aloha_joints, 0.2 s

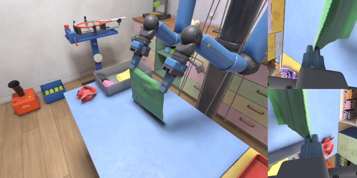R joints -10 -3 127 -2 -92 -87, 496 -153 235, 53 6 -85, 84 9 53, 2. L joints -26 2 122 -15 -95 -66, 497 73 235, 53 2 -85, -85 -3 -53, 2. Torso joints 777. Base. Camera 850 402 607, -42 -66 -62, -83 56 -3
[-0.460, 0.031, 2.127, -0.259, -1.655, -1.160, 0.02, -0.167, -0.052, 2.219, -0.033, -1.606, -1.517, 0.02, 0.777, 0.000, 0.000, 0.000]

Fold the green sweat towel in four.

[-0.437, 0.061, 2.062, -0.237, -1.643, -1.171, 0.00, -0.162, -0.014, 2.148, -0.031, -1.602, -1.521, 0.00, 0.777, 0.000, 0.000, 0.000]
